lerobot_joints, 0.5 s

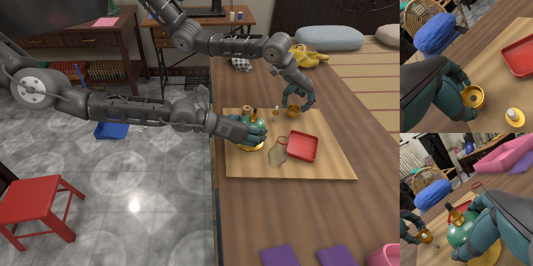R joints 42 -13 -59 43 20 -11 82, 611 272 82, 5 89 -46, 100 -5 1, 73, tips 15 2 124, 21 90 126, 4 90 125, -12 84 122. L joints 26 23 3 72 7 -66 22, 639 491 53, 1 0 -100, -86 -51 0, 45, tips 15 -16 124, 24 -78 125, 6 -75 125, -10 -43 55. Torso joints 373. Base. Camera 870 -175 541, -53 47 -70, 68 73 -2
{"right_j1.pos": 42.4, "right_j2.pos": -13.3, "right_j3.pos": -58.7, "right_j4.pos": 43.3, "right_j5.pos": 20.4, "right_j6.pos": -10.8, "right_j7.pos": 82.5, "right_grip.pos": 76, "right_thumb_x.pos": 15.0, "right_thumb_y.pos": 1.8, "right_thumb_z.pos": 124.1, "right_index_x.pos": 20.9, "right_index_y.pos": 90.2, "right_index_z.pos": 125.7, "right_middle_x.pos": 3.9, "right_middle_y.pos": 90.1, "right_middle_z.pos": 125.1, "right_ring_x.pos": -12.3, "right_ring_y.pos": 84.3, "right_ring_z.pos": 121.6, "left_j1.pos": 25.9, "left_j2.pos": 23.4, "left_j3.pos": 3.4, "left_j4.pos": 72.2, "left_j5.pos": 6.7, "left_j6.pos": -65.6, "left_j7.pos": 22.0, "left_grip.pos": 47, "left_thumb_x.pos": 14.7, "left_thumb_y.pos": -16.5, "left_thumb_z.pos": 124.4, "left_index_x.pos": 23.9, "left_index_y.pos": -77.8, "left_index_z.pos": 125.2, "left_middle_x.pos": 6.2, "left_middle_y.pos": -75.2, "left_middle_z.pos": 125.3, "left_ring_x.pos": -10.0, "left_ring_y.pos": -43.3, "left_ring_z.pos": 55.4, "t1.pos": 372.7, "forward.pos": 0.0, "left.pos": 0.0, "turn_left.pos": 0.0}

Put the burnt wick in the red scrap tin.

{"right_j1.pos": 42.5, "right_j2.pos": -13.2, "right_j3.pos": -58.8, "right_j4.pos": 43.4, "right_j5.pos": 20.6, "right_j6.pos": -11.1, "right_j7.pos": 82.6, "right_grip.pos": 61, "right_thumb_x.pos": 17.6, "right_thumb_y.pos": 17.5, "right_thumb_z.pos": 124.2, "right_index_x.pos": 20.0, "right_index_y.pos": 80.3, "right_index_z.pos": 126.1, "right_middle_x.pos": 4.5, "right_middle_y.pos": 83.5, "right_middle_z.pos": 124.2, "right_ring_x.pos": -12.3, "right_ring_y.pos": 84.1, "right_ring_z.pos": 121.6, "left_j1.pos": 24.4, "left_j2.pos": 21.2, "left_j3.pos": 0.6, "left_j4.pos": 87.6, "left_j5.pos": 6.4, "left_j6.pos": -77.7, "left_j7.pos": 22.2, "left_grip.pos": 59, "left_thumb_x.pos": 14.7, "left_thumb_y.pos": -10.3, "left_thumb_z.pos": 124.4, "left_index_x.pos": 24.0, "left_index_y.pos": -82.6, "left_index_z.pos": 125.3, "left_middle_x.pos": 6.2, "left_middle_y.pos": -82.6, "left_middle_z.pos": 125.3, "left_ring_x.pos": -9.9, "left_ring_y.pos": -40.8, "left_ring_z.pos": 64.0, "t1.pos": 372.7, "forward.pos": 0.0, "left.pos": 0.0, "turn_left.pos": 0.0}
